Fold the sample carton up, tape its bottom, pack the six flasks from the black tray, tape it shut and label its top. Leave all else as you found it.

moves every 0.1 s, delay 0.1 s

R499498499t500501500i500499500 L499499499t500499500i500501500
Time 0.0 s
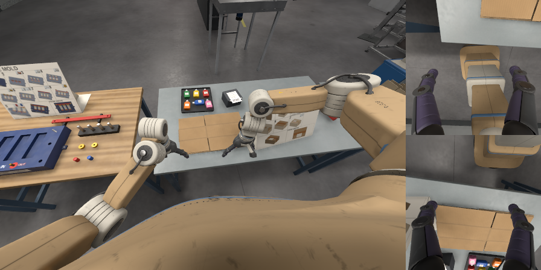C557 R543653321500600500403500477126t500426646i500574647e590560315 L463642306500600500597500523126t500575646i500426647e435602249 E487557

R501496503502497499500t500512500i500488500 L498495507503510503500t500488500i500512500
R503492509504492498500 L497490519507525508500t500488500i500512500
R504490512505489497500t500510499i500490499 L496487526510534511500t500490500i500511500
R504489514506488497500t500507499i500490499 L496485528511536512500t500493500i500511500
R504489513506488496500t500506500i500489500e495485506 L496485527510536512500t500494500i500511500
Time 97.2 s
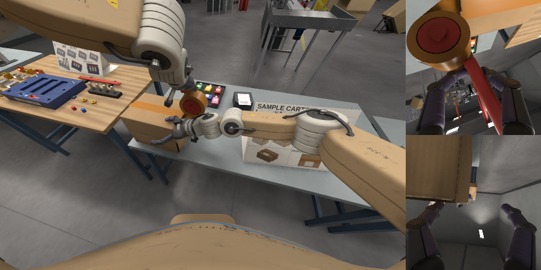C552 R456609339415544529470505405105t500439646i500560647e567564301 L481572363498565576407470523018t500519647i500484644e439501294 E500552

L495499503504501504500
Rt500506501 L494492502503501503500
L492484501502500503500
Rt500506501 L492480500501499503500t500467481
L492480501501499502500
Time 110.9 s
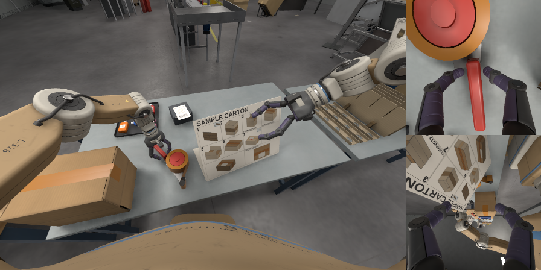C552 R546586325429571500500500400080t500451646i500548647e626532277 L449654335516597482427500432034t500526646i500475646e423554302 E500552

R496497496 L499468499e491475503
R495496496 L497454500500501500500t500507500i500492500
R496497496 L496447500501503498500t500504500i500495500
R496497496 L498446497503513494500t500510500i500489500
R496497496 L499452492506524489500
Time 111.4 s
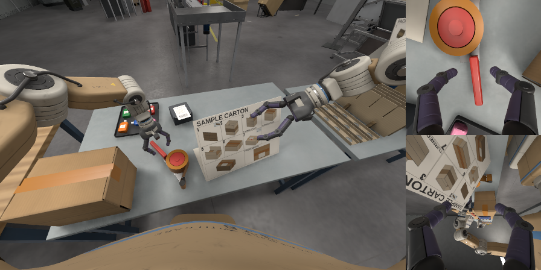C552 R545585324429571500500500400080t500451646i500548647e627532277 L448636336517597484425502433060t500539646i500462646e415540303 E500552

R496497496 L501460489510532486500
R496497496 L502468488512536484500e472477487
R496497496500499500500 L503471488513536484500
R496497496 L503471488515535485500
R496496496 L504472488517535485500
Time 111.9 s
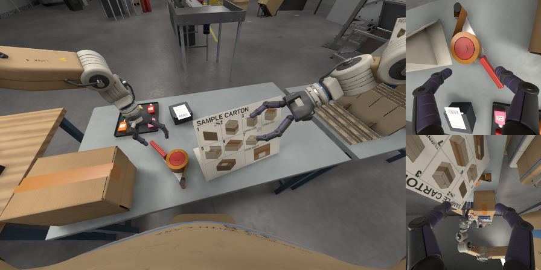C552 R543583323429571500500500400080t500451646i500548647e627531277 L450615332533594488406531487079t500548646i500453646e399524296 E500552

R496497496 L504472488518535485500
R497497496 L503472488519533486500
R497497496 L503471488521533487500
R497497497 L503472488523533487500e481490482
R497497496 L504472488524531487500e482493482
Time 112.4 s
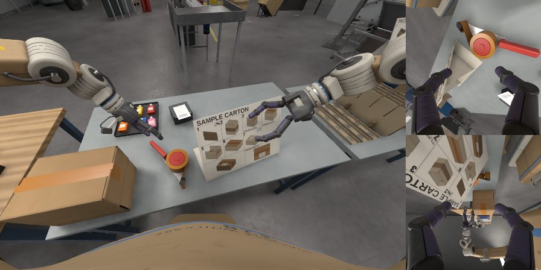C552 R542582321429571500501500400080t500451646i500548647e627531277 L453600326550586494431544557079t500548646i500452646e386519286 E500552

R496497496 L504472488525530488500e480502482
R496497496 L504472488527530489500
R497497496 L503473489527529489500
R498497496 L504474489526526490500
L503483492517516493500
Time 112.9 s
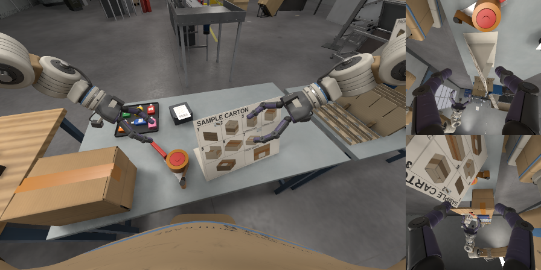C552 R540582320429571500501500400080t500451646i500548647e627531277 L455586321566575500484514598079t500548646i500452646e375518275 E500552

hold
hold
hold
hold
R499499498
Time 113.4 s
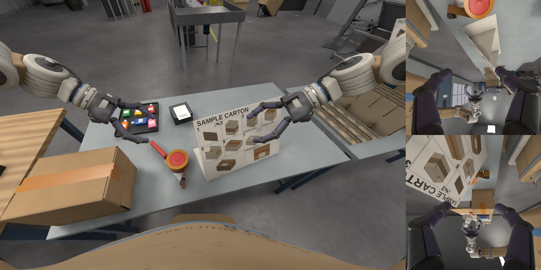C552 R540582320429571499501500400080t500451646i500548647e627531277 L456582319571570501499500600079t500548646i500452646e372519272 E500552

hold
hold
L499499499
hold
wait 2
B499502501
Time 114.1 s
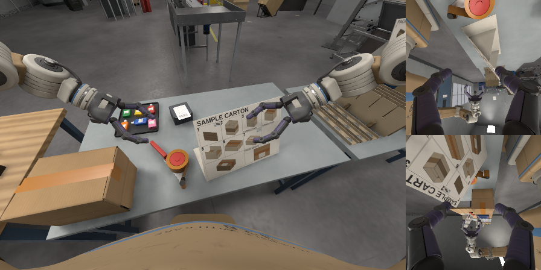C552 R540582320429571499501500400080t500451646i500548647e627531277 L456582319571570501499500600079t500548646i500452646e372519272 E500552

B495510503
B489520506
B484529509
B480537511
L498499498 B477544513
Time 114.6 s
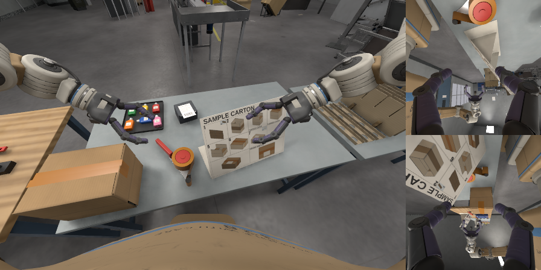C552 R539582319429570499501500400080t500451646i500548647e625531277 L455582318571571501499500600079t500548646i500452646e371519271 E500552

B475547514
B473549515
B474546514
R501499499 B476543513
B480538512
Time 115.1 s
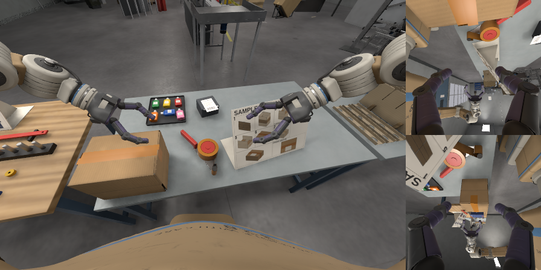C552 R540582320429571500501500400080t500451646i500548647e627531277 L456582319571570501499500600079t500548646i500452646e373519272 E500552

B485529509
B490519506
B495510503
B499509503
B500519506
